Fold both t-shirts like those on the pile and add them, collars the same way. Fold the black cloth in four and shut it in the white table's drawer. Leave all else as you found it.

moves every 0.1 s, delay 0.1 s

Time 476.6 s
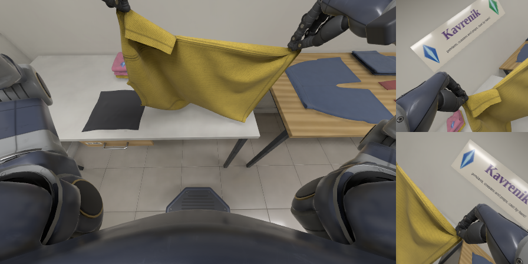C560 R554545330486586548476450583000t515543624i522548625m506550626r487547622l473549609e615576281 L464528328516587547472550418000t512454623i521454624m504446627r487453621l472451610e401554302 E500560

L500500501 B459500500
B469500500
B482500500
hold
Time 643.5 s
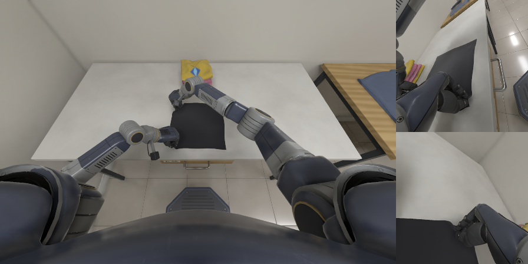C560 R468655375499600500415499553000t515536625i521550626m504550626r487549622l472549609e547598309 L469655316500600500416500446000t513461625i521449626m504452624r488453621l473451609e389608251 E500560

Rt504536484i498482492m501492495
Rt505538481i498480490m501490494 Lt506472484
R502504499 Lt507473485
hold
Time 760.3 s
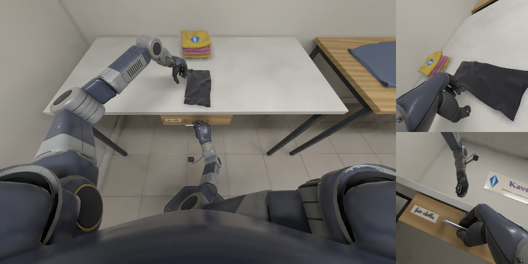C560 R494662349462544581499412547000t515541623i521554626m504547622r488547622l471551610e499614242 L476620393502600502443503418036t515479624i521428625m504428625r487428622l473425610e415578308 E500560

R501498492
R501498492t504528486l502496499
R501498491
R501498491
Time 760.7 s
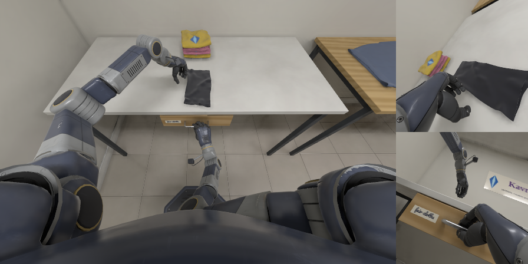C560 R494662347462544581499412547000t515541623i521554626m504547622r488547622l471551610e499614240 L476620393502600502443503418036t515479624i521428625m504428625r487428622l473425610e415578308 E500560

R501498492
R501498494
hold
R501498497
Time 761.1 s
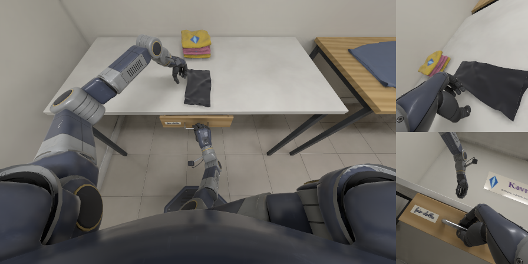C560 R494662345462544581499412547000t515541623i521554626m504547622r488547622l471551610e498613239 L476620393502600502443503418036t515479624i521428625m504428625r487428622l473425610e415578308 E500560

hold
hold
R501498492
R501498486
R501498483
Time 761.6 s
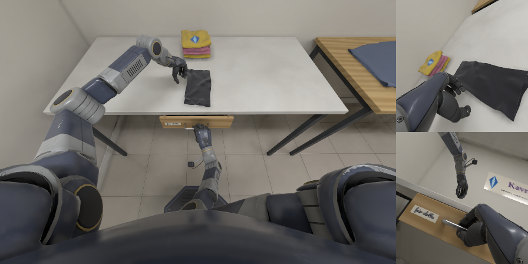C560 R494662342462544581499412547000t515541623i521554626m504547622r488547622l471551610e498613237 L476620393502600502443503418036t515479624i521428625m504428625r487428622l473425610e415578308 E500560

R501498483t503527486l503495498
R501498484
R501498484
R501498484
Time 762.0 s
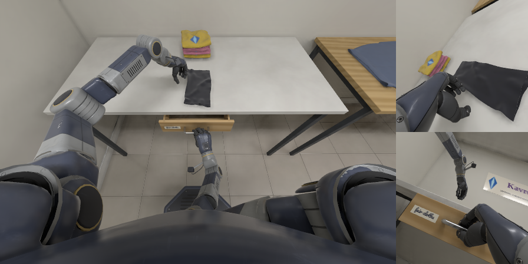C560 R494662337462544581498412547000t515541623i521553626m504547622r488547622l472550609e497612234 L476620393502600502443503418036t515479624i521428625m504428625r487428622l473425610e415578308 E500560

R501498484
R501498484
R501498484
R501498483
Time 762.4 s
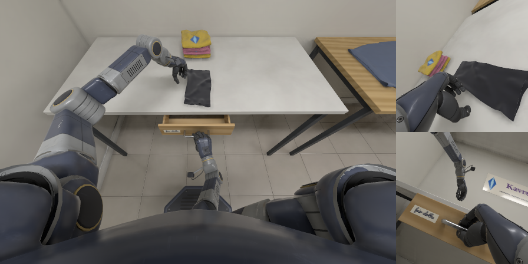C560 R494662330462544581499412547000t515541623i521553626m504547622r488547622l472550609e496610229 L476620393502600502443503418036t515479624i521428625m504428625r487428622l473425610e415578308 E500560

R501498483
R501498484
R501498484
R501498484
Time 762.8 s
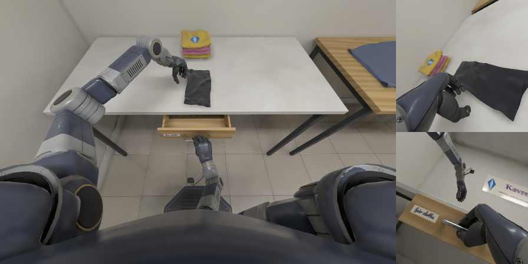C560 R494662325462544581498412547000t515541623i521553626m504547622r488547622l472550609e496608226 L476620393502600502443503418036t515479624i521428625m504428625r487428622l473425610e415578308 E500560

R501498484
R501498484
R500498483e496493498
R501498483e494492501
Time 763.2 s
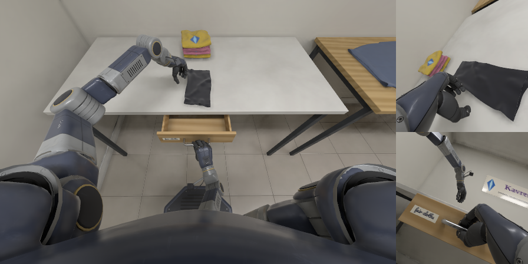C560 R494662319462544581499412547000t515541623i521553626m504547622r488547622l472550609e495606223 L476620393502600502443503418036t515479624i521428625m504428625r487428622l473425610e415578308 E500560

R501498485e494493501
R500498490
hold
hold
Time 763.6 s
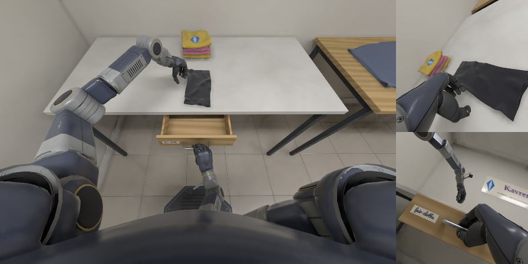C560 R494662315462544581499412547000t515541623i520553626m504546622r488547622l472550609e493604223 L476620394502600502443503418036t515479624i521428625m504428625r487428622l473425610e415578308 E500560

hold
R501498496
R501498494
R500498492t502527487i499480490l502496498e497496503
R500498491e496495504
